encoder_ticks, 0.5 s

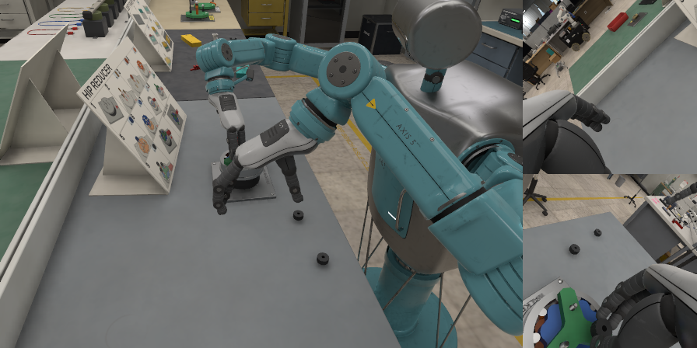R joints 115 33 -85 83 122 -75 -47, 548 -86 951, 0 -1 -100, -14 99 -1, 15, tips 14 32 124, 24 62 125, 7 63 124. L joints 125 52 -72 111 81 -97 56, 540 232 1061, 1 0 -100, -100 0 -1, 96, tips 15 12 123, 21 -106 124, 4 -106 125. Torso joints 155. Base. Camera 620 642 1409, -16 -80 -58, -99 17 3
3352,2422,1084,2996,3439,1189,1508,15,14,32,124,24,62,125,7,63,124,3469,2644,1228,3312,2964,947,2691,96,15,12,123,21,-106,124,4,-106,125,155,0,0,2048

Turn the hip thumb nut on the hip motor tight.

3540,2499,883,3298,3072,1418,2426,0,16,45,120,23,56,123,6,58,123,3470,2644,1229,3311,2965,946,2690,96,15,12,123,21,-106,124,4,-106,125,154,0,0,2048
